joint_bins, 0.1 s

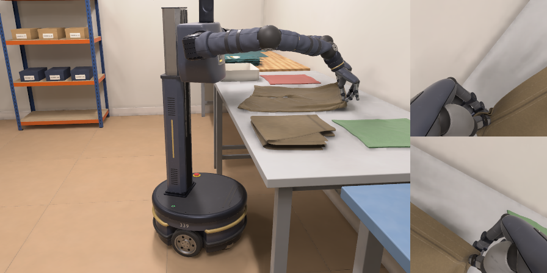R joints 99 17 -111 67 78 -56 56, 703 -82 856, -6 -1 -100, 100 3 -6, 0, tips 16 39 125, 21 49 125, 9 51 127, -12 46 121, -27 88 110. L joints 83 39 -81 75 62 -67 41, 694 242 859, -6 0 -100, -100 -3 6, 0, tips 21 -41 125, 23 -54 127, 5 -45 125, -13 -47 121, -28 -49 109. Torso joints 575. Base. Camera 577 -1741 1230, -28 90 -33, 96 29 -1

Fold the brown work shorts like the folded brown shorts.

125 125 130 119 131 128 121 0 128 128 128 128 128 128 128 128 128 128 128 128 128 128 128 128 124 129 118 131 129 121 0 128 128 128 128 128 128 128 128 128 128 128 128 128 128 128 128 128 128 128
